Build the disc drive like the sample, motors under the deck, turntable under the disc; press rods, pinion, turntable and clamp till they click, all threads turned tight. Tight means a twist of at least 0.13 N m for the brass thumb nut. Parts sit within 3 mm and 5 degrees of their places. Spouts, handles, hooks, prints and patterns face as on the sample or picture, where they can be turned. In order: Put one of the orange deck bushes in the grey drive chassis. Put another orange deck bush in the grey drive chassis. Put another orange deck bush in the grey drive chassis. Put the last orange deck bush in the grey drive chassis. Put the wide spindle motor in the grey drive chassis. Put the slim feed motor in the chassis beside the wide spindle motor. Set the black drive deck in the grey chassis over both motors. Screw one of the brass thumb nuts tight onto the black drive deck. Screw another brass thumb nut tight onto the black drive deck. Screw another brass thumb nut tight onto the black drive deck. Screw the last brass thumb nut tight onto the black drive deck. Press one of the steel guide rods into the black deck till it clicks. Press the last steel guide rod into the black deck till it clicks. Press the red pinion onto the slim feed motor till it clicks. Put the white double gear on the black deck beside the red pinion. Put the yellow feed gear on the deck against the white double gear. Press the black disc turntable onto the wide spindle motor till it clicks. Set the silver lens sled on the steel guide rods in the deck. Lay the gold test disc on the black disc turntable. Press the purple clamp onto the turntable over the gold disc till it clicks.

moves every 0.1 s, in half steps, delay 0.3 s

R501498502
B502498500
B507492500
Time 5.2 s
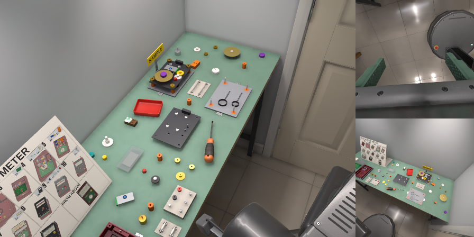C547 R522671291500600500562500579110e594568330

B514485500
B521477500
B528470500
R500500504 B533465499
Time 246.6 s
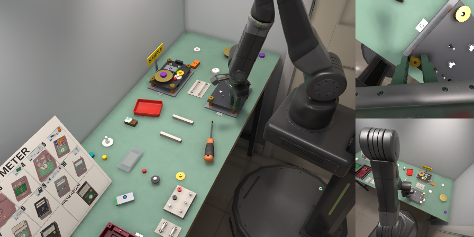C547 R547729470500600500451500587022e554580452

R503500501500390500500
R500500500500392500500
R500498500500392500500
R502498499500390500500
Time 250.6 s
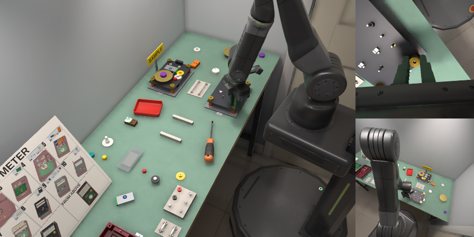C547 R547729470500600500524500403018e553580452

hold
R502500499500494500510
R502500499500482500505
R502500499500446500500
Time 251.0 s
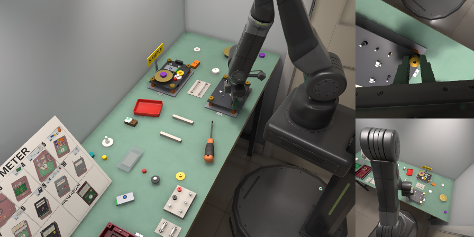C547 R547729470500600500505500400018e553580452

R502500499500410500500
R500500500500394500500
R500498500500392500500
R500498500500392500500
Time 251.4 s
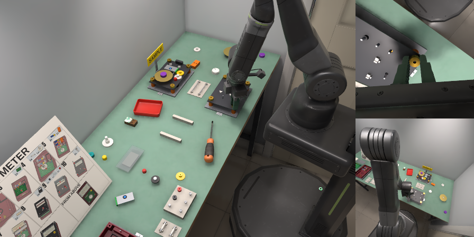C547 R547729470500600500534500406028e553580452

R502500499500390500500
R503500501500390500500
R503500501500392500500
R500498500500392500500
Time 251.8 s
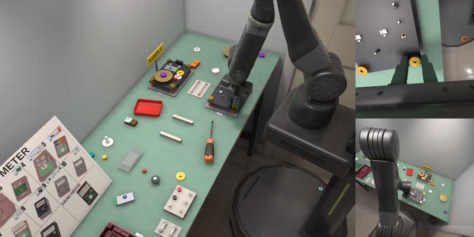C547 R547729470500600500592500460023e553580452

R500498500500390500500
R502500499500390500500
R503500501500392500500
R503500501500392500500
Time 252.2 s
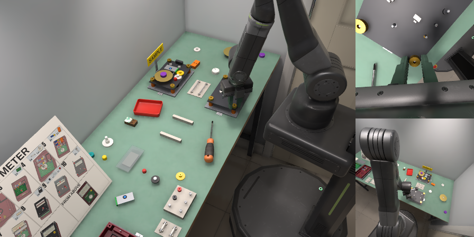C547 R547729470500600500591500541023e553580452

R500500500500390500500
R500500500499390498500
R502498499499392498500
R502498499500392500500
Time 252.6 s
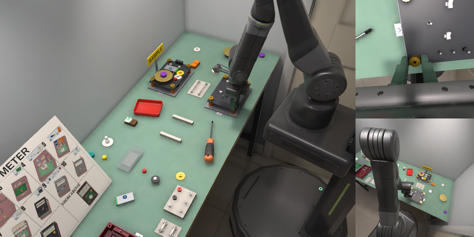C547 R547729470500600500532500595023e553580452

R502500499501390502500
R501500502500390500500
R501500502500392500500
R502498499500392500500
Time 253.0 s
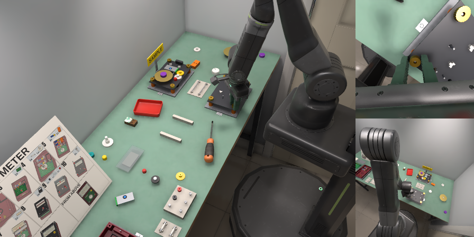C547 R547729470500600500451500587023e553580452

R502498499500390500500
R500500500500390500500
R501500502500392500500
R503500501500392500500
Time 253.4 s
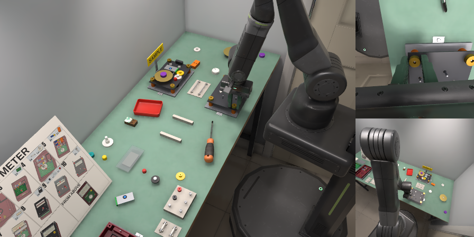C547 R547729470500600500403500523023e553580452

R502498499500390500500
R502498499500390500500
R502500499500400500477
R501500502498442501500
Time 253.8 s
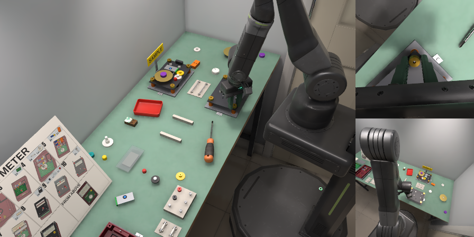C547 R547729470500600500417500444023e553580452

R501500502498494501500
R502500499500548500500
R502500499502586499500
R502500499500604500500
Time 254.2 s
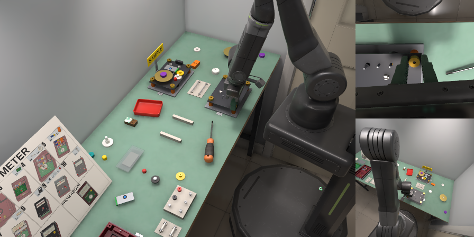C547 R547729470500600500460500409022e553580453

R502500499500606500500
R502500499500606500500
R502500499500604500500
R502500499500604500500
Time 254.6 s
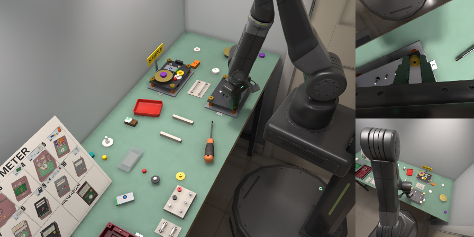C547 R547729470500600500413500451018e553580453

R501500497500606500500
R501498497500604500500
R501498497500604500500
R501498497500606500500
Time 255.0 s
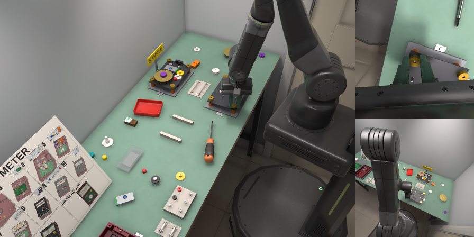C547 R547729470500600500404500527018e553580453

R500498500500604500500
R500498500500604500500
R500498500500606500500
R500498500500606500500
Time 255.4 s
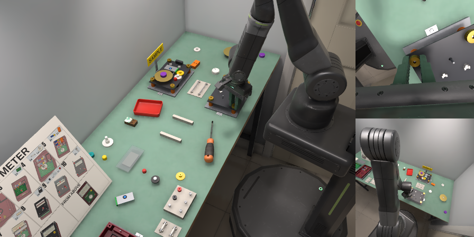C547 R547729470500600500452500588018e553580452

R502500499500606500500
R502500499500606500500
R502500499500606500500
R502500499500608500500
